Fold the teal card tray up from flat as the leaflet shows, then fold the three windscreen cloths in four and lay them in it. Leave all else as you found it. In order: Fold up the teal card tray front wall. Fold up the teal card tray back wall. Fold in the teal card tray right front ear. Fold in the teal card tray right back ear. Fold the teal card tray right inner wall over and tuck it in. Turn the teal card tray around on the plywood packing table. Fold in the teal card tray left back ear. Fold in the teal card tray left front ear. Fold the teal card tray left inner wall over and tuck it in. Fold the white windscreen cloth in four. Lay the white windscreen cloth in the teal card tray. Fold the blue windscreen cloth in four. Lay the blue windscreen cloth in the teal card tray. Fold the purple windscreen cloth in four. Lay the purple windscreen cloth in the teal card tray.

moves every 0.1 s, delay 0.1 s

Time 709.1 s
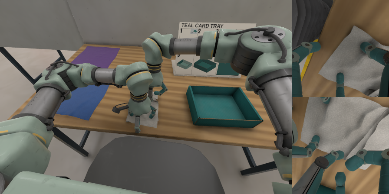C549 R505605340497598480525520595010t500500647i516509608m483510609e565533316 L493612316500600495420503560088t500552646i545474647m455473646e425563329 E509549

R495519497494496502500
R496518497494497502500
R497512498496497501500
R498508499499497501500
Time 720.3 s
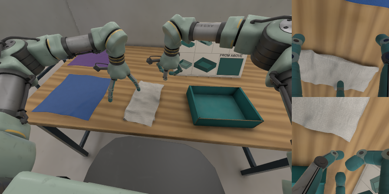C549 R525594367500599511538490592009t500500646i516509608m483510609e575525312 L469597353494600500451497587142t500582646i571459647m428459646e408541324 E509549

L500498529500511504500
L501499524500509504500
L502498518
L501499510501504502500
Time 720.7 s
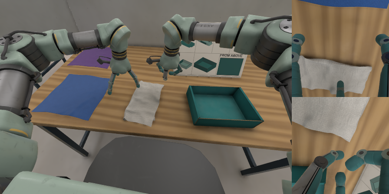C549 R525594367500599511538490592009t500500646i516509608m483510609e575525312 L468597361490600501460496592142t500582646i571459647m428459646e413539326 E509549

hold
hold
hold
L501498499
hold
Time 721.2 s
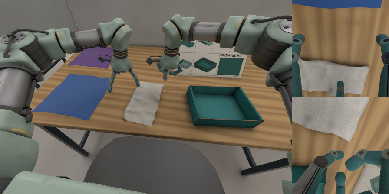C549 R525594367500599511538490592009t500500646i516509608m483510609e575525312 L468597363489599502462494592142t500582646i571459647m428459646e414538326 E509549

hold
R500499496500502501500 L502499500
R500499493499505501500 L504500501
R499499488499510501500 L508500504
R499499483498515501500 L512501506
R498499479498519501500 L515502508500500501500
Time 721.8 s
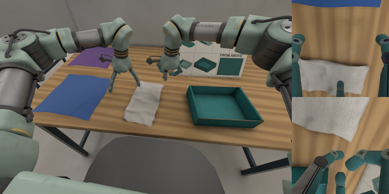C549 R525594366500600510544491590009t500500646i516509608m483510609e576525312 L470597364490599502462494592142t500582646i571459647m428459646e416538327 E509549

R497499476498522501500 L516502508
R497500475498523501500 L516502509
R497500475498523501500 L516502509
R497500476498523501500 L515502509
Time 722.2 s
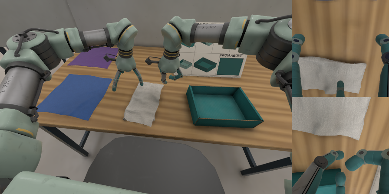C549 R524594359501600508562493578009t500500646i516509608m483510609e578524311 L474598366489599501462494592142t500582646i571459647m428459646e421539328 E509549

R497500476498523501500 L515502508501500501500
R497501477498523501500 L514502507
R497501477497523501500 L514502506
R497502477497523502500 L514502505500500501500
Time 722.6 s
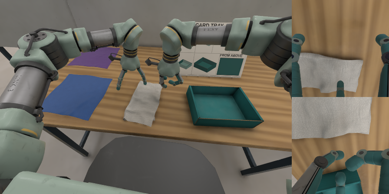C549 R523595352502600505579495561009t500500646i516509608m483510609e580524310 L478599369488599502462494592142t500582646i571459647m428459646e427539330 E509549

R497502477497523502500 L513503505500500501500
R497502477498524502500 L513503504
R497502478498524501500 L512503503
R497502478498523501500 L511502502501500501500
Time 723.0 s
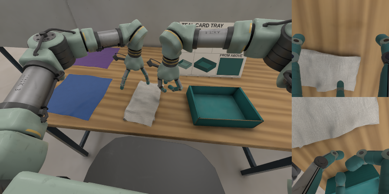C549 R522596346501600502592499540009t500500646i516509608m483510609e582525310 L482600371487599501462494592142t500582646i571459647m428459646e432540331 E509549

R496502478498523501500 L510502501
R496502479499523501500 L510502500
R495502479499523500500 L510502500
R494503480500523500500 L510502500
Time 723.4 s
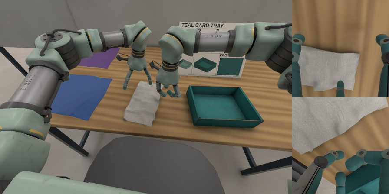C549 R520597339500600501598500517009t500500646i516509608m483510609e584527310 L485601372486599502462493592142t500582646i571459647m428459646e435540331 E509549

R492503480500523500500 L510502499
R491504480500524500500e500512503 L510502499
R490504480500524500500 L510502499
R489505481500524500500 L510502499
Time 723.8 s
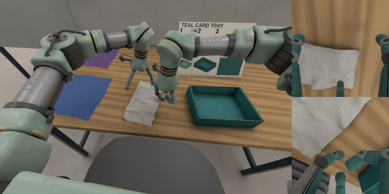C549 R518598334500600501600500493009t500500646i516509608m483510609e584529310 L488602372486599502462493592142t500582646i571459647m428459646e438541332 E509549

R489505482500523500500 L509502499
R488506482500523500500 L508502498
R488507482500523500500 L507503499
R488507483500523500500 L506503499
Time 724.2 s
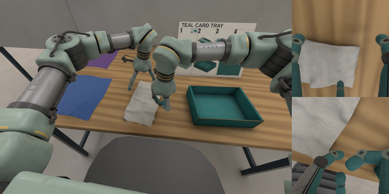C549 R515600329500600500595500469009t500500646i516509608m483510609e582532312 L491603372486599502462493592142t500582646i571459647m428459646e440542332 E509549

R488508483500523500500 L505504499
R489509484500523500500 L504505498
R490510485500522501500 L503507498
R491513486500519501500 L502512498
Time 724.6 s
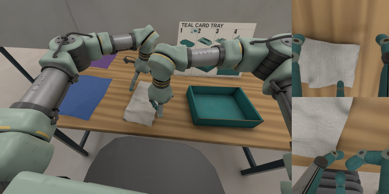C549 R512603324501600500585500447009t500500646i516509608m483510609e580535313 L492605372486599502462493592142t500582646i571459647m428459646e441543332 E509549

R491515487500515501500 L501516499
R493514489500511500500 L500517499
R495512492500507500500 L500514499
R497507495
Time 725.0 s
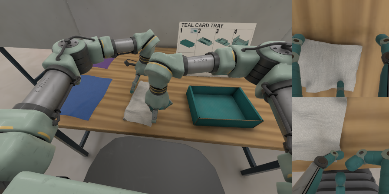C549 R509607320500600500576500434009t500500646i516509608m483510609e578540314 L493610372486599502462493592142t500582646i571459647m428459646e442546333 E509549

R499503497500502500500
L500504498
hold
hold
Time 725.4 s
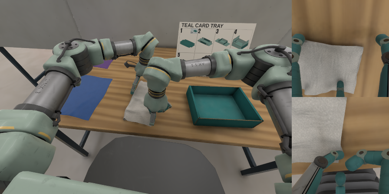C549 R509609320500600500574500432009t500500646i516509608m483510609e578541314 L493610373488599502462493592142t500582646i571459647m429459646e441547333 E509549

R501500500
R502502500
R503505500 Lm501501500
R504507500
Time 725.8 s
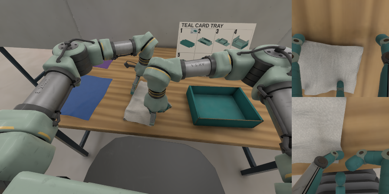C549 R509609320500600500574500432009t500500646i516509608m483510609e578541314 L493611373488599502462493592142t500582646i571459647m429459646e441547333 E509549

R504508500
R503509499 Lm501501501
R501508499
R500506499
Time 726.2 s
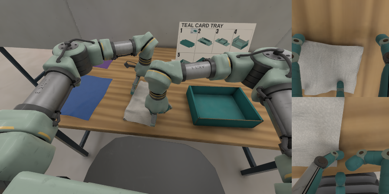C549 R510612320500600500574500432009t500500646i516509608m483510609e579543314 L493611373488599502462493592142t500582646i571459647m429459646e441547333 E509549

R499503498
R499501495
R499501492t500499501
R499501489 Lm501502501
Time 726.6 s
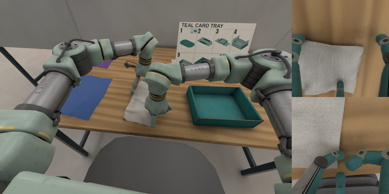C549 R509613319500600500574500432010t500501645i516509608m483510609e578544314 L493611373488599502462493592142t500582646i571459647m429459646e441547333 E509549

R498501488t500498502
R498501487t500497502
R497501487
R497501487t500496502
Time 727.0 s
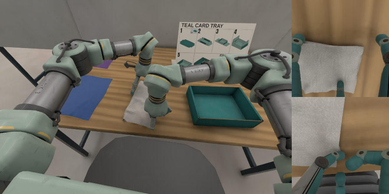C549 R509613316500600500574500432010t500502646i516509608m483510609e578544315 L493611373488599502462493592142t500582646i571459647m429459646e441547333 E509549

R497501486
R497501486t500496503
R498501486 Lm501501502
R498501487
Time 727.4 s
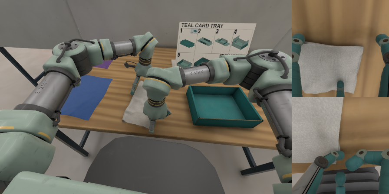C549 R508613313500600500574500432010t500501647i516509608m483510609e577544315 L493611373488599502462493592142t500582646i571459647m429459647e441547333 E509549

R498502489t500496502
R498501491
R499498494t500496502
R500493496 Lm500501500
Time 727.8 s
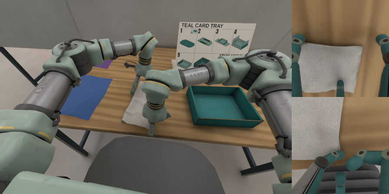C549 R507613311500600500574500432009t500500647i516509608m483510609e576544315 L493610373489599502462494592142t500582646i571459647m429459648e441547333 E509549

R501488497
R502483499 Lm500501499
R504481500500501500500t500502499
R506480502500502500500t500503498
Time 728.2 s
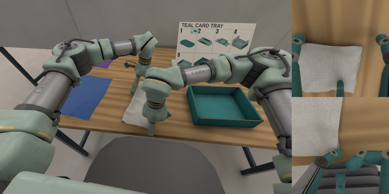C549 R508609310500600500574500432011t500497649i516509608m483510609e577542315 L493611373489599502462494592142t500582646i571459647m429459647e441547333 E509549

R510481505500503500500
R513481509500504500500
R518481514500504500500
R521481517500504500500
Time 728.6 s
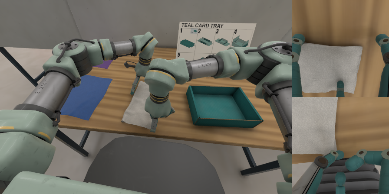C549 R511603312500600500571500430009t500500647i516509608m483510609e580538313 L493611373488599502462493592142t500582646i571459647m429459646e441547333 E509549

R525481520500504500500
R526482521500504500500
R523484519
R518488514500502500500
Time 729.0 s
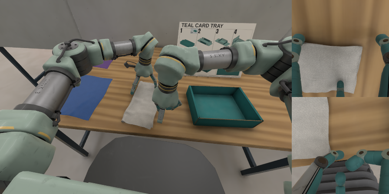C549 R518598319500600500568500427009t500500647i516509608m483510609e587534310 L493611373488599502462493592142t500582646i571459647m429459646e441547333 E509549

R511493508
R506496504
hold
hold
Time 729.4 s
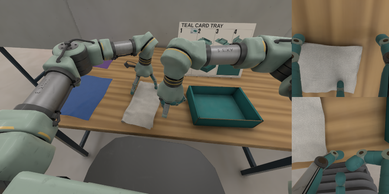C549 R521597321500600500568500427009t500500647i516509608m483510609e590532309 L493611373488599502462493592142t500582646i571459647m429459646e441547333 E509549

hold
Rt500499500
Rt500488504i503502511m497502511
Rt500463509i518510531m483510531 Lm500502501
Rt500442506i540523538m460523538
Rt500437497i549528526m451528526
